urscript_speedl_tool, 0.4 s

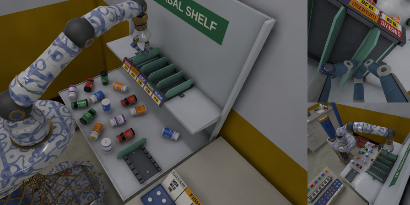R -14 684 938, 12 99 10, -58 -1 81, 0, tips 0 -11 146, 5 3 146, -5 3 146. Base. Camera 1728, 4 76 65, 100 -5 0

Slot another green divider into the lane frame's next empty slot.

speedl(in_tool([0.007, -0.001, 0.018, 0.01, -0.03, 0.00]), a=5)
rq_move(243)
set_thumb([0.000, 0.000, 0.000])
set_index([0.000, 0.000, 0.000])
set_middle([0.000, 0.000, 0.000])
set_base([0.000, 0.000, 0.000])
